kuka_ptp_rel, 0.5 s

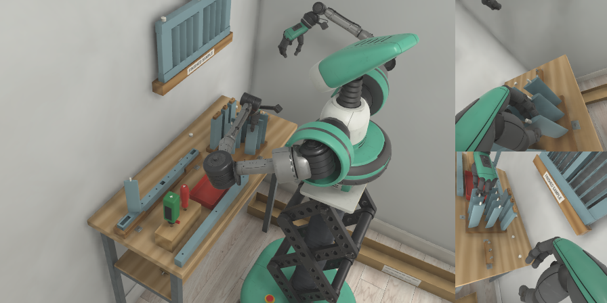R joints 101 97 -84 93 117 -79 -49, 398 -480 318, 0 0 -100, 70 72 0, 37, tips 14 21 124, 24 73 125, 6 74 126, -10 40 66, -22 39 60. L joints 70 26 -79 112 62 -62 15, 371 -100 174, 0 0 -100, -35 94 0, 17, tips 15 -31 124, 24 -63 125, 6 -63 125, -10 -40 67, -22 -39 60. Torso joints 328. Base. Camera -171 1174 1291, 33 -66 -68, -86 -50 6

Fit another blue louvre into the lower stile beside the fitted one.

R: GRIP(37.6)
L: PTP_REL {A1 -0.04, A2 0.00, A3 -0.03, A4 -0.04, A5 -0.03, A6 0.05, A7 -0.03}
L: GRIP(3.5)
L: SET_thumb({thumb_x 1.0, thumb_y -8.6, thumb_z -0.7})
L: SET_index({index_x -1.0, index_y 5.8, index_z -1.4})
L: SET_middle({middle_x -1.8, middle_y 6.1, middle_z -1.5})
